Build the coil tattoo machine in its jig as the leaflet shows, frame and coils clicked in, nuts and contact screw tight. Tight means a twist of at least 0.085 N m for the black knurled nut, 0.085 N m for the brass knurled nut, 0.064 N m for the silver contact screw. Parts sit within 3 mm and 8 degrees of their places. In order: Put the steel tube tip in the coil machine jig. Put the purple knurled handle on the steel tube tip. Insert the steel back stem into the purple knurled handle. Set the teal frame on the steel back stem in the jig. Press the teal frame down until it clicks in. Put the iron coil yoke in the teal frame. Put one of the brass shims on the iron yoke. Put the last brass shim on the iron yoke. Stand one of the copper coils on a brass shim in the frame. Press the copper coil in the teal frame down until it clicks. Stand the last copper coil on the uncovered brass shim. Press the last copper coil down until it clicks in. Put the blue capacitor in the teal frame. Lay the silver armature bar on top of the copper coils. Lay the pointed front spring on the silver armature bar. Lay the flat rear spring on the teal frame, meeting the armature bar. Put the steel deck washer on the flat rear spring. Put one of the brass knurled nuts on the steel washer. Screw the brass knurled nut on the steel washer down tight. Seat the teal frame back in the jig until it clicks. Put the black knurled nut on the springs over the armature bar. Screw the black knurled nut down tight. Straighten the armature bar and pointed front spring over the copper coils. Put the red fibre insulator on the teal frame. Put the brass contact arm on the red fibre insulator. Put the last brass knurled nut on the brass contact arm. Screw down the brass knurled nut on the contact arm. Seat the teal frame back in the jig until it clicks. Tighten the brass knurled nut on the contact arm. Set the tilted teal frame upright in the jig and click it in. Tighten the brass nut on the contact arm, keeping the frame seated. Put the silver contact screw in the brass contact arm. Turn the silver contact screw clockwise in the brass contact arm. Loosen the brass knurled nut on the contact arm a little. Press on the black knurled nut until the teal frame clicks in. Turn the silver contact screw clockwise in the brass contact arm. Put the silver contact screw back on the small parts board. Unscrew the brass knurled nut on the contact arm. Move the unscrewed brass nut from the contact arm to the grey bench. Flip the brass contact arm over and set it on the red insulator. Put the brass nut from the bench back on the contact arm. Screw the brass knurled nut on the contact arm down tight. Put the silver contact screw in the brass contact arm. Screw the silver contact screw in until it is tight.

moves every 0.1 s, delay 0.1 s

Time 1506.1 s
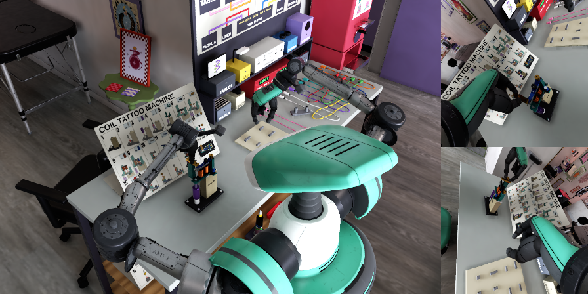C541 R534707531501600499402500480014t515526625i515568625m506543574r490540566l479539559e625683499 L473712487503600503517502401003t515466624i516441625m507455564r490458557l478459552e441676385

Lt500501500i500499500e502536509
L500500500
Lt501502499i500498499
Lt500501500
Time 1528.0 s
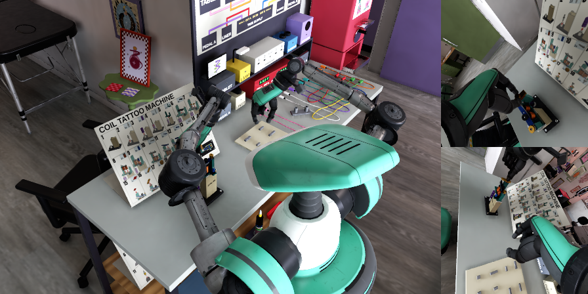C541 R534707531501600499402500480014t515526625i515568625m506543574r490540566l479539559e625682499 L473711487504600502581496559003t515466624i516442626m507455564r490458558l478459552e475662418

hold
hold
L500499500500500500500
hold
Le502495498
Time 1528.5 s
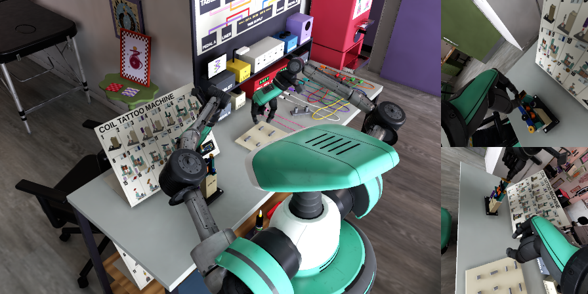C541 R534707531501600499402500480014t515526625i515568625m506543574r490540566l479539559e625682499 L473711487503600502581496559003t515466624i516442626m507455564r490458558l478459552e476662418

L500499500
L501498500
hold
L500498500
L500500500
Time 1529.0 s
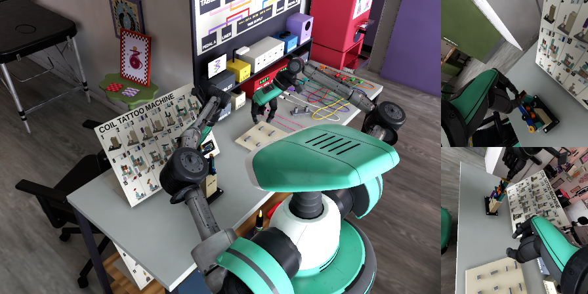C541 R534707531501600499402500480014t515526625i515568625m506543574r490540566l479539559e625682499 L473710487503600502581496559003t515466624i516442626m507455564r490458558l478459552e476661418

hold
hold
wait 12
L501500499
hold
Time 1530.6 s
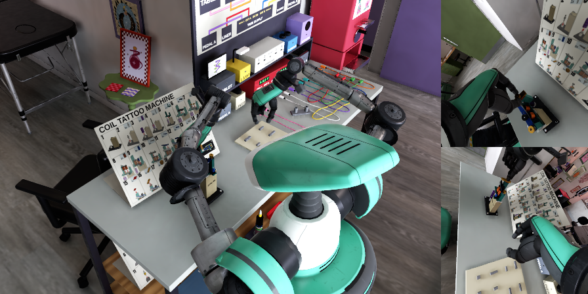C541 R534707531501600499402500480014t515526625i515568625m506543574r490540566l479539559e625682499 L473710487503600502581496559003t514466624i516442626m507455564r490458558l478459552e476661418

L500500500
hold
hold
hold
Lt501497499i501504499
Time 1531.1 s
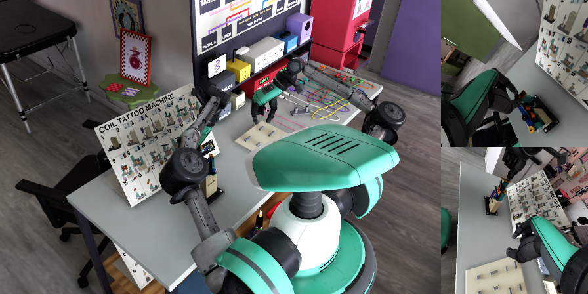C541 R534707531501600499402500480014t515526625i515568625m506543574r490540566l479539559e625682499 L473711487503600502581496559004t515467624i516442626m507455564r490458558l478459552e476661418

Lt500501500i500499500
hold
Lt500501500i499498500
Lt500501500
Li500499500
hold
Lt500499500
Li500499500m500500501r500500501l500500501
Lm500500502r500500503l501502503
Lr500500503
L500499500500503500500m500500502r500500503
L500499500500512500500m500500502l500500501
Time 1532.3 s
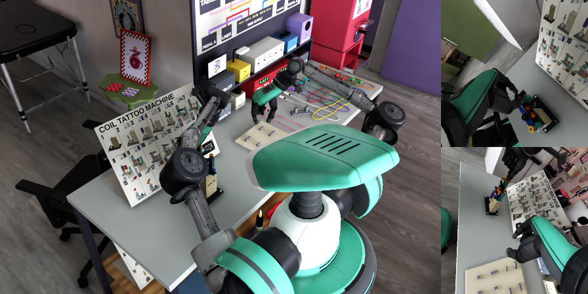C541 R534707531501600499402500480014t515526625i515568625m506543574r490540566l479539559e625682499 L473711487504600502581496559006t514468624i516439626m507455566r490458560l479461555e476661418

L500499499501522501500r500501501l500500501
L500499499501527501500m499500502r500500502l500500502
L500499499502530501500m499500502
L500500500502532501500r500500502l500500502
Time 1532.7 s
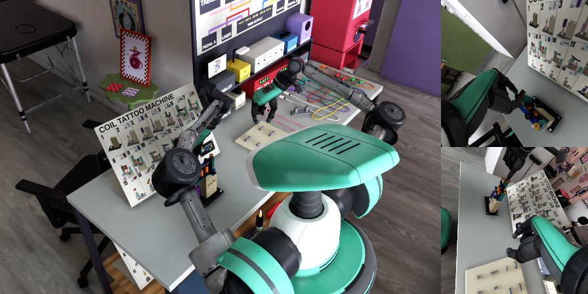C541 R534707531501600499402500480014t515526625i515568625m506543574r490540566l479539559e625682499 L473711487503600502593496537006t514468624i516439626m507455568r490459562l479461556e471658414

L500499500501533501500m500500502
L499499500501533501500m500500502
L500499500501533500500t501500500m500500502r500501501l500500501
L500500499502533500500m500500502
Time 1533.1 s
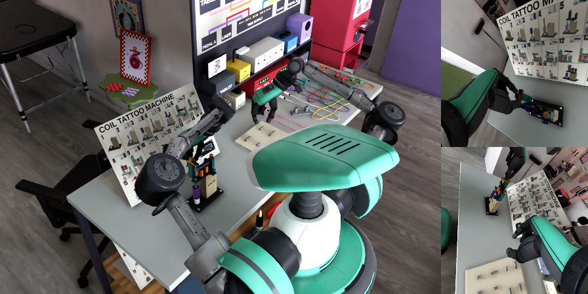C541 R534707531501600499402500480014t515526625i515568625m506543574r490540566l479539559e625682499 L473710487503600502600497492006t514468624i516439626m506455571r490459564l479461558e463656406

L500500499502533500500r500501501
L499500499501533501500
L500499500501533501500m500501501r500500501
L500499500502533501500
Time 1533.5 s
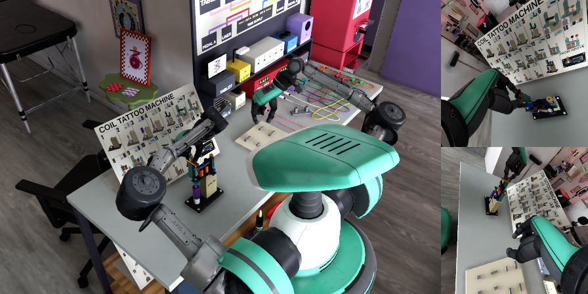C541 R534707531501600499402500480014t515526625i515568625m506543574r490540566l479539559e625682499 L473711487504600502585498448006t515468624i516439626m506456572r490460565l478461559e454657396

L500499499502533500500m500501501
L499500499501532500500m500500501
L499500500501533500500
L500500500502533501500
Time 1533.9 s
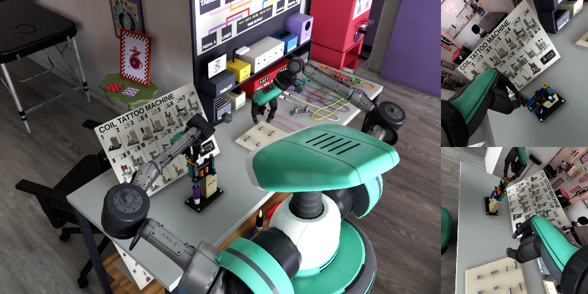C541 R534707531501600499402500480014t515526625i515568625m506543574r490540566l479539559e625682499 L473710487504600502554500416005t515468624i516439626m506457574r490460566l478461559e446662388

L500499500502533501500
L500500500501533501500
L499500500501533500500
L500500500502533500500
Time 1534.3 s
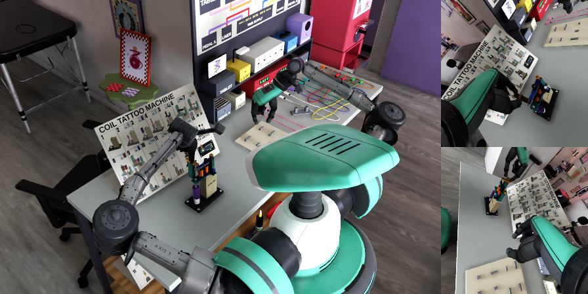C541 R534707531501600499402500480014t515526625i515568625m506543574r490540566l479539559e625682499 L473710487503600502510502401005t515468624i516439626m506456574r490460566l478461559e442669383

L499499500502533500500
L500500500501534501500
L500500500501534501500
L500500500501534501500
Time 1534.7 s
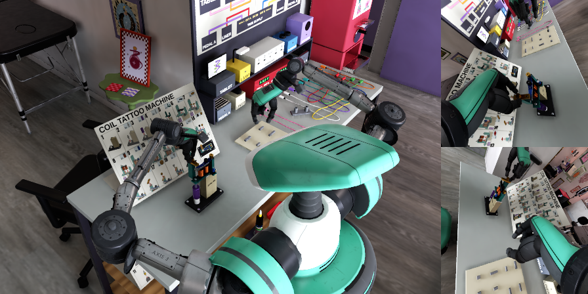C541 R534707531501600499402500480014t515526625i515568625m506543574r490540566l479539559e625682499 L473710487504600502465503406005t515468624i516438626m506456574r490460566l478461559e441677384

L500500500502533501500
L500500500502533501500
L500500499501525501500
L500500499500513500500
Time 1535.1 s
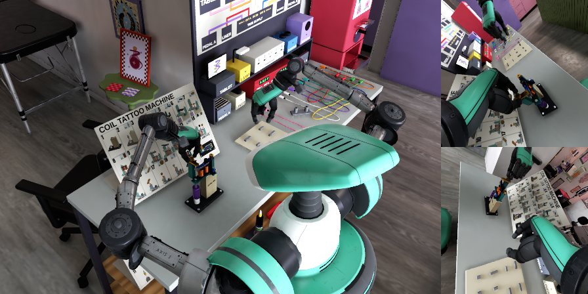C541 R534707531501600499402500480014t515526625i515568625m506543574r490540566l479539559e625682499 L473710487504600503423505436006t515468624i516438626m506456574r490460566l478461559e445683393

L500500499500504500500
hold
L500500500
hold
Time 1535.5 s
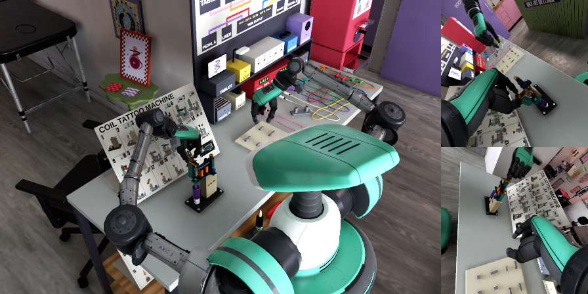C541 R534707531501600499402500480014t515526625i515568625m506543574r490540566l479539559e625682499 L473710487504600502419505442006t515468624i516438626m506456574r490460566l478461559e445684394

hold
hold
Lt500497500i500505500
L501499500t500495500i501506500
Li500503499
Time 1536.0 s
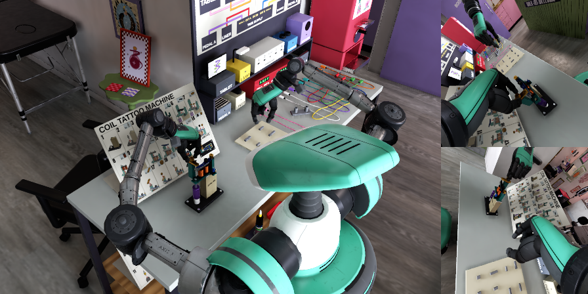C541 R534707531501600499402500480014t515526625i515568625m506543574r490540566l479539559e625682499 L473711487504600502419505441004t515466624i516440626m506456574r490460566l478461559e445684394

Lt500498499i501505498
Lt500494498i501509497m500500498r500500499l501500499
Lt500492497i501510497m500500497r500500497l501500497
Lm500500497
Lt501493498m500500497r500500497
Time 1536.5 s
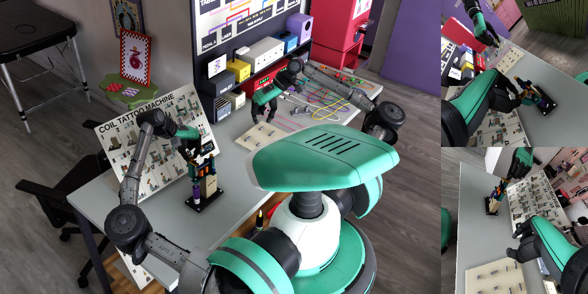C541 R534707531501600499402500480014t515526625i515568625m506543574r490540566l479539559e625682499 L474711487504600502419505441002t515466624i516442626m506456572r490460565l479461558e445683394

Lm500500497r500500497l500500498
Lm500500497l500500498
Lm500500497r500500497l500499498
hold
Lm500500497r499499498l500499498
hold
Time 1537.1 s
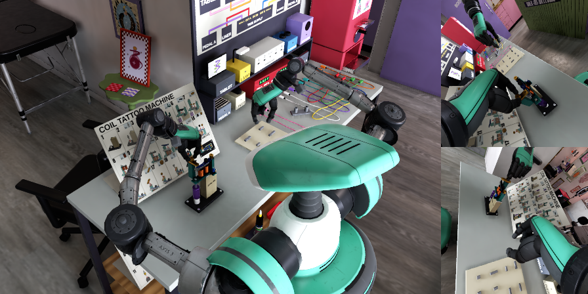C541 R534707531501600499402500480014t515526625i515568625m506543574r490540566l479539559e625682499 L474711487504600502419505441002t515466624i516442626m506456567r490460559l479460554e445683394

hold
L499500499500497500500m500500499r500499499l500499499
L499500499499484500500
L499500499499471500500
L499499500499464499500
